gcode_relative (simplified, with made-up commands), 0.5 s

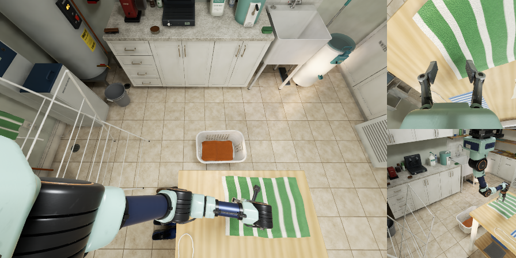R 444 -53 140, -1 1 -100, 88 -47 -1, 63. Base. Camera 200 56 939, 0 36 -93, 100 0 0

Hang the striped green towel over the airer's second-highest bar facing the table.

G91 G1 X-12.5 Y-14.0 Z-61.5 A-0.2 B-0.5 C18.6 S63.0
